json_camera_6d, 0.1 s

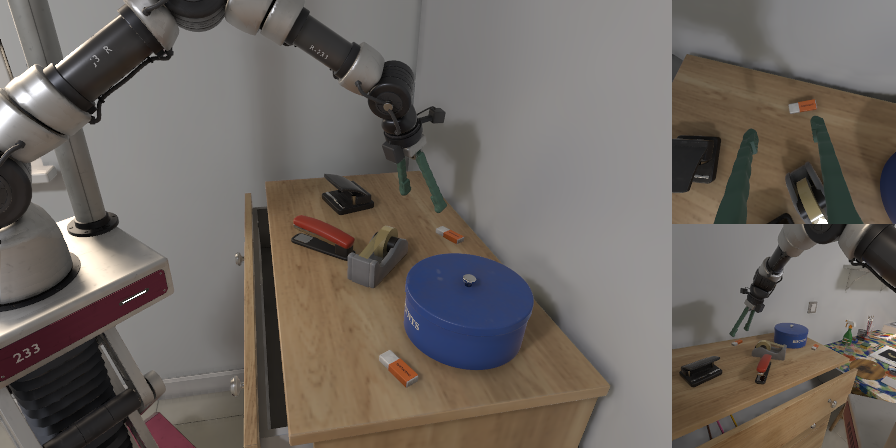R 179 -57 934, 33 64 69, 62 40 -67, 81. Camera 1452, 0 -87 -49
{"arm": {"position": [0.179, -0.057, 0.934], "rotation": [0.711, -0.650, 0.268, 0.622, 0.403, -0.671], "gripper": 0.081}}

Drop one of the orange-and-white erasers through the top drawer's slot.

{"arm": {"position": [0.208, -0.029, 0.941], "rotation": [0.725, -0.632, 0.274, 0.602, 0.388, -0.698], "gripper": 0.081}}
